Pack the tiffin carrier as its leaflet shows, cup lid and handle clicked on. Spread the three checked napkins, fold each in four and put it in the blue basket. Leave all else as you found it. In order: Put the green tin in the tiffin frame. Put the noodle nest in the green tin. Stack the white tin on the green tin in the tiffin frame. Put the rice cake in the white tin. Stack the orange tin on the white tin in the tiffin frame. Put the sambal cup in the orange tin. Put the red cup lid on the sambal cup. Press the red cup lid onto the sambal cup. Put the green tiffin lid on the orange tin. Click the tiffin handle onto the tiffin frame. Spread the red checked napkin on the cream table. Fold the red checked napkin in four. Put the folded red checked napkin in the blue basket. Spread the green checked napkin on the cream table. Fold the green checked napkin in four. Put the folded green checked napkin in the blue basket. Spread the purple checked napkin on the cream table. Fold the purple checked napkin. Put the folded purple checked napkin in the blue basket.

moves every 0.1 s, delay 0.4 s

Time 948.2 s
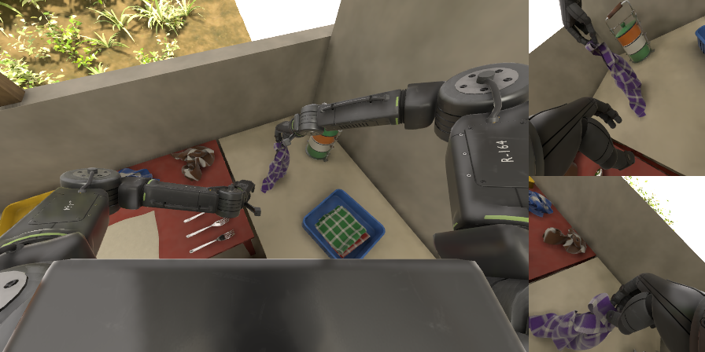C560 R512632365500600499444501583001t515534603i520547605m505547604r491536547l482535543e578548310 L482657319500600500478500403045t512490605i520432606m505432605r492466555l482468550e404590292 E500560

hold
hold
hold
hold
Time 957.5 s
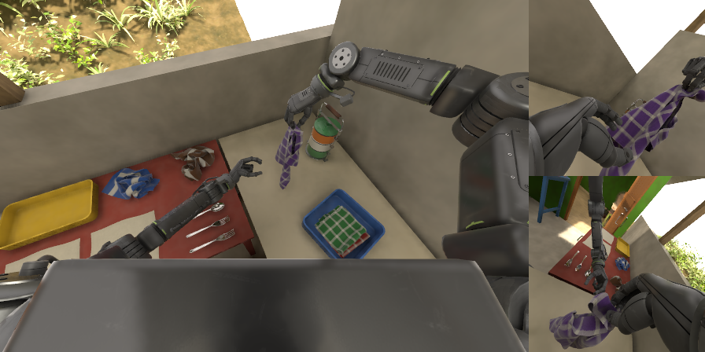C560 R520602357500600500401500485001t515534603i520547605m506547604r491536547l482535542e587548305 L491644345600500505505500400037t512485605i520436606m505436605r492466555l482468550e415618261 E500560

hold
hold
hold
hold
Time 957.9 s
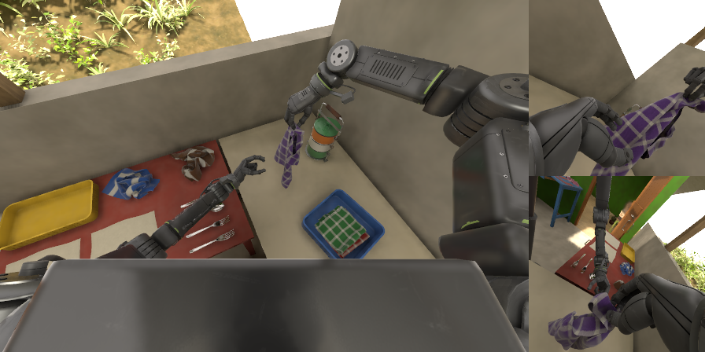C560 R520602357500600500402500479001t515534603i520547605m506547604r491536547l482535542e586548306 L493643347599492507507500400037t512485605i520436606m505436605r492466555l482468550e418619261 E500560

L500499499
R500499499 L500499500
hold
hold
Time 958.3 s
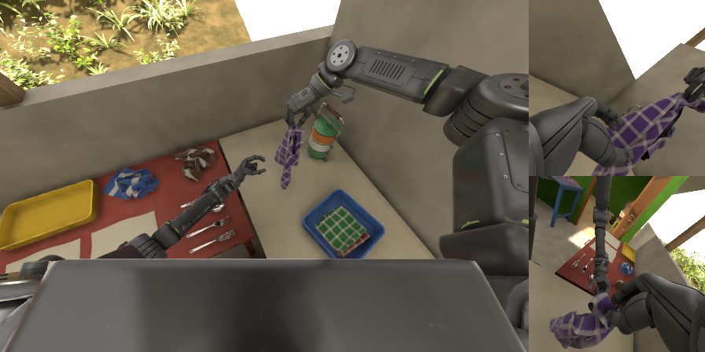C560 R521602358500600500402500479001t515534603i520547605m506547604r491536547l482535542e586548306 L493644347599492507507500400037t512485605i520436606m505436605r492466555l482468550e418619261 E500560

L500499499
hold
hold
hold
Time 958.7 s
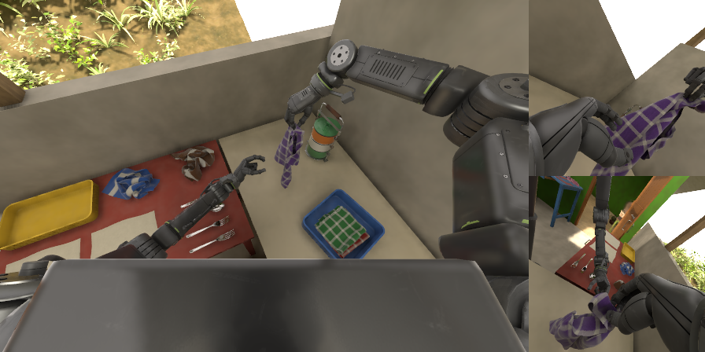C560 R521602358500600500402500479001t515534603i520547605m506547604r491536547l482535542e586548306 L493643347599492507507500400037t512485605i520436606m505436605r492466555l482468550e419619261 E500560

hold
hold
L500499499i500501500m500501500
L503498498500499500500t500495500i500506500m500505500
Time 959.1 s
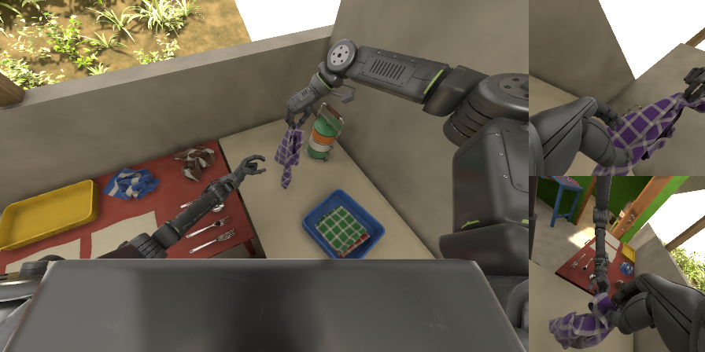C560 R521602358500600500402500479001t515534603i520547605m506547604r491536547l482535542e586548306 L493643347599492507507500400037t512485605i520436606m505436605r492466555l482468550e418619261 E500560

L507497498500497500500
L514497496500495500500t500495500m500504500
L519496496500493500500t500496499i500502499
L522495495500492500500t501492498i500505499m500504499r500500498l500499499
L523495495500492500500t500499500i500501500m500501500r500501500l500499500
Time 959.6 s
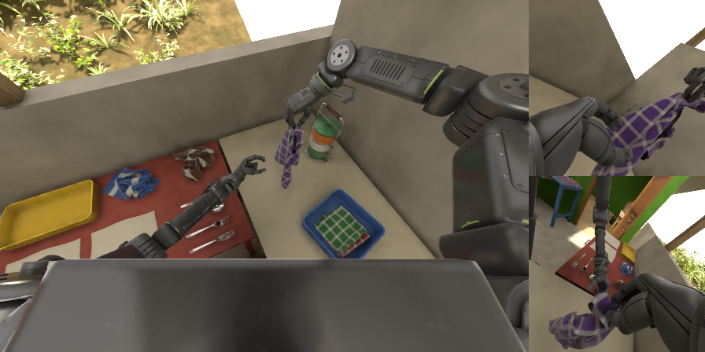C560 R521602358500600500402500479001t515534603i520547605m506547604r491536547l482535542e586548306 L494643347599493508508500400029t512482605i520440606m505440605r492466555l482468550e419620261 E500560

L523494495500492500500i500499500r500500501
L523494495500491500500r500500501l500500501
L523495494500491500500i500499500
L522495495500491500500
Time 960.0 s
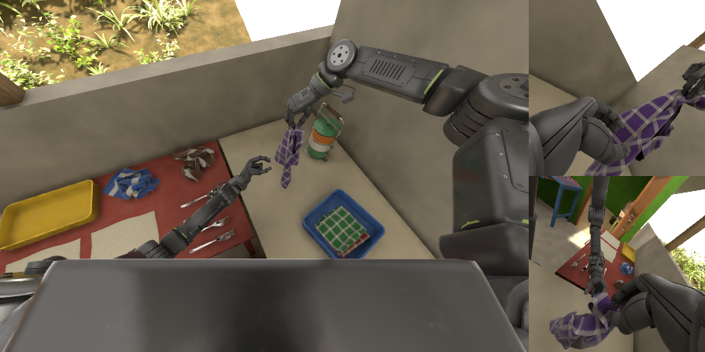C560 R521602358500600500402500479001t515534603i520547605m506547604r491536547l482535542e586548306 L501642346598493516516500401019t513476604i520445605m505444605r492466554l482467550e426623256 E500560

L519495495500493500500
L515496496500495501500
hold
L503499499500498500500
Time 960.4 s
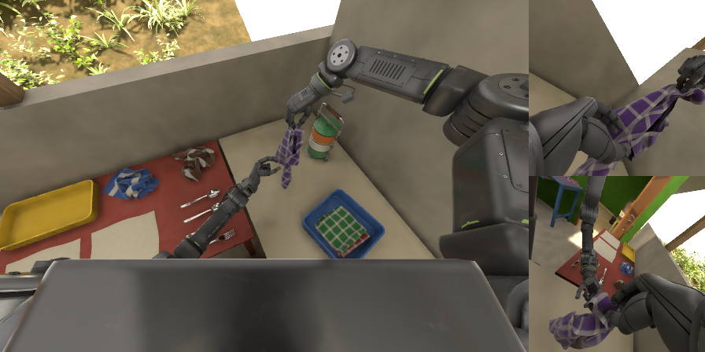C560 R521602358500600500402500479001t515534603i520547605m506547604r491536547l482535542e585548306 L508640345596493526526500403023t513479604i520442605m505443605r492466555l482467550e436625250 E500560

hold
hold
hold
hold
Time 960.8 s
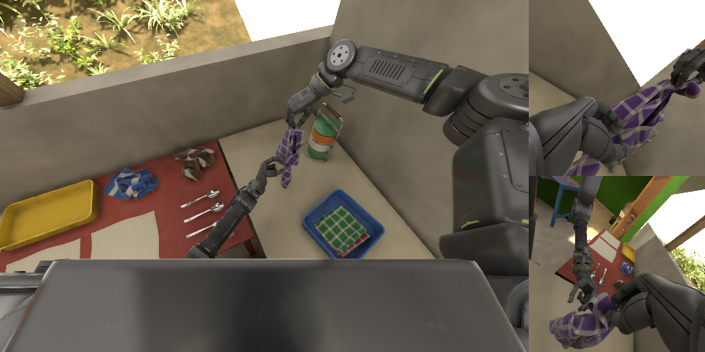C560 R521602358500600500402500479001t515534603i520547605m506547604r491536547l482535542e585548306 L512640345595494530530500405023t513479604i520443605m505443605r492466555l482467550e441626247 E500560

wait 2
L501499499
L503499499
L506499499
L508499499
L509498499
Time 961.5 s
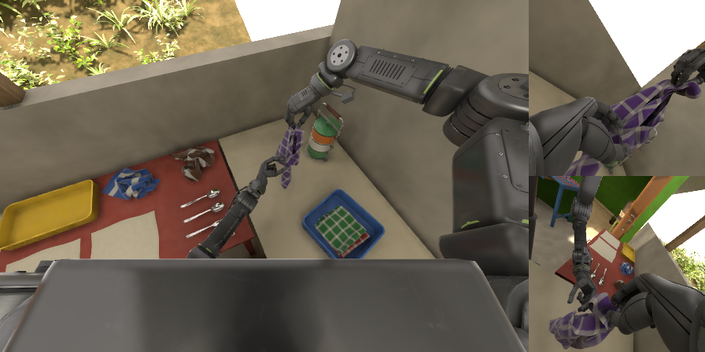C560 R521602358500600500402500479001t515534603i520547605m506547604r491536547l482535542e585548306 L512640345595493531531500405023t513479604i520443605m505443605r492466555l482467550e442626247 E500560

L509498499
L509498499
L509499499501500500500
L507499499
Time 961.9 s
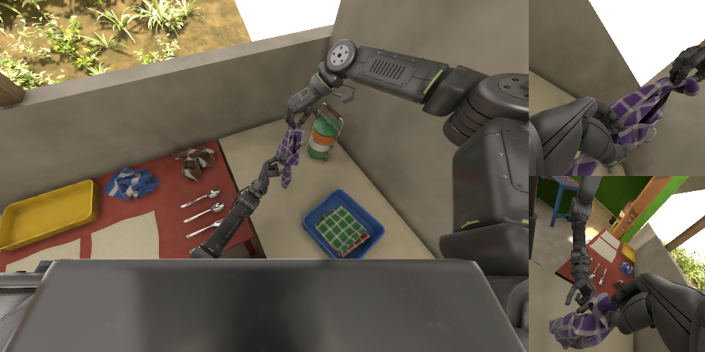C560 R521602358500600500402500479001t515534603i520547605m506547604r491536547l482535542e585548306 L515639345595493531531499405023t513479604i520443605m505443605r492466555l482467550e444626247 E500560

L505499500
hold
L501499499
hold
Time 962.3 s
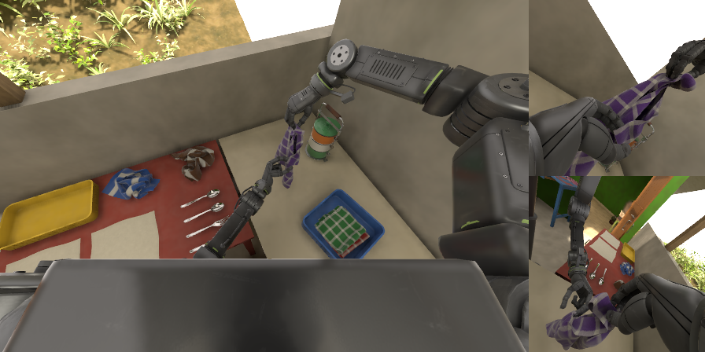C560 R521602358500600500402500479001t515534603i520547605m506547604r491536547l482535543e585548306 L518639345595493531531500405023t513479604i520443605m505443605r492466555l482467550e447626248 E500560

hold
hold
hold
hold
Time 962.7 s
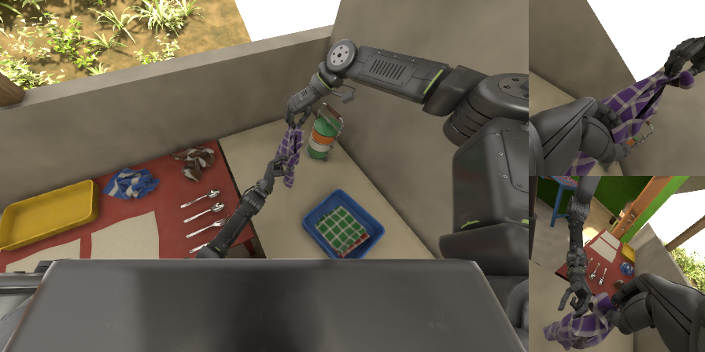C560 R521602358500600500402500479001t515534603i520547605m506547604r491536547l482535542e585548306 L519639345595493531531500405023t513479604i520443605m505443605r492466555l482467550e448626248 E500560

hold
hold
hold
L499499500t500499500i500499500
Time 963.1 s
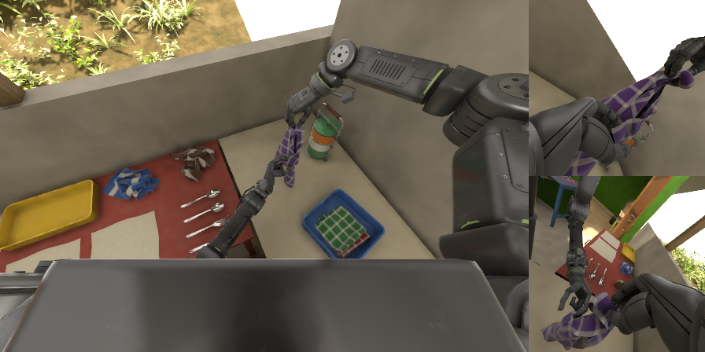C560 R521602358500600500402500479001t515534603i520547605m506547604r491536547l482535542e585548306 L519639345595493531531500405023t513479604i520443605m505443605r492466555l482467550e448626248 E500560

L499499501t500494499i500502500m500503499r500500499l500500499
L500499502t500498500i500501500m500502500r500501500
L500499503t500496500i500504500m500505500r500500501
Lt500497500i500504500r500500501
L499499502t500496500i500504500m500505500
L498499502t500496500i500504500m500505500l500500501
